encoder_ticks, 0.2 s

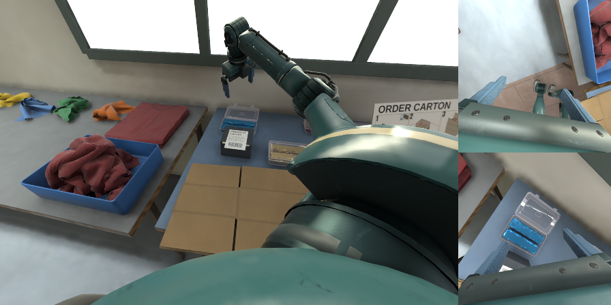R joints 77 57 -50 68 51 -101 6, 555 -546 205, 23 -33 -92, -17 -94 30, 110. L joints 117 52 -102 95 107 -98 42, 469 276 236, 0 0 -100, 0 -100 0, 110. Torso joints 282. Base. Head -43 43. Camera 90 -56 466, 54 -50 -68, -68 -73 0
2929,2697,1474,2821,2626,902,2114,110,3380,2637,882,3124,3268,936,2528,110,282,0,0,2048,1558,2537

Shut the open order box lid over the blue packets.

2941,2664,1528,2715,2589,1014,2253,110,3380,2637,882,3124,3268,936,2528,110,282,0,0,2048,1559,2537
